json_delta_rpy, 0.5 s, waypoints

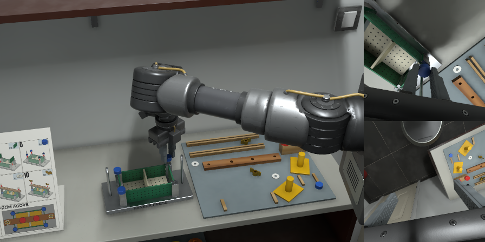R 382 -62 450, 0 0 -100, 0 100 0, 110. L 431 595 98, 0 0 -100, 71 -71 0, 22. Base. Camera -712 527 1066, 81 2 -59, 1 -100 -1

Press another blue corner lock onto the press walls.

{"right": {"position": {"x": -0.1, "y": -0.2, "z": 0.0}}, "left": {"position": {"x": 0.2, "y": -0.6, "z": -22.5}, "grip": 0.00}}
